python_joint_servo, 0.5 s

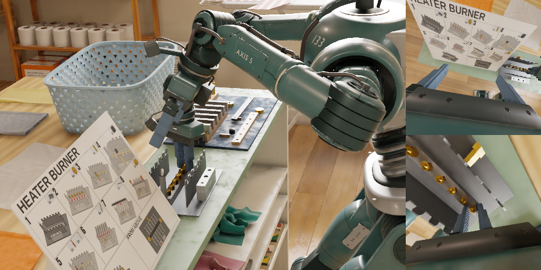R joints 85 23 -102 93 85 -76 15, 455 -65 38, 0 0 -100, 82 -57 0, 21. L joints 0 102 27 128 98 -82 39, 386 336 314, 47 -3 -88, -7 -100 -1, 110. Torso joints 374. Base. Camera 88 1441 792, 19 -90 -40, -98 -18 -5
right.servo_j([1.483, 0.407, -1.781, 1.621, 1.479, -1.329, 0.266])
right.gripper.move(0.021)
left.servo_j([0.003, 1.774, 0.470, 2.237, 1.717, -1.423, 0.685])
left.gripper.move(0.110)
torso.move(0.374)
base.move(0.000, 0.000, 0.000)

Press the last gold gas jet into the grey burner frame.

right.servo_j([1.511, 0.414, -1.759, 1.640, 1.504, -1.362, 0.270])
